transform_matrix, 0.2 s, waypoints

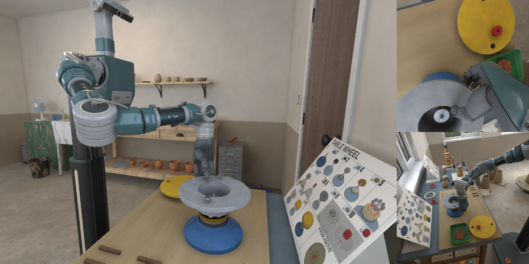R 542 -160 142, 37 -58 -73, -39 61 -69, 52, tips 15 13 124, 21 80 125, 4 81 125, -12 81 121, -27 83 109. Base. Camera 701 -738 400, -29 94 -17, 95 30 1
matrix: -0.841 -0.394 0.370 0.542 -0.541 0.609 -0.581 -0.160 0.003 -0.689 -0.725 0.142; gripper: 0.052; thumb: 0.015 0.013 0.124; index: 0.021 0.080 0.125; middle: 0.004 0.081 0.125; ring: -0.012 0.081 0.121; little: -0.027 0.083 0.109
base: 0.000 0.000 0.000

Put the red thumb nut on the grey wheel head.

matrix: -0.842 -0.394 0.369 0.535 -0.540 0.609 -0.581 -0.147 0.004 -0.688 -0.726 0.169; index: 0.020 0.081 0.125; little: -0.028 0.082 0.109
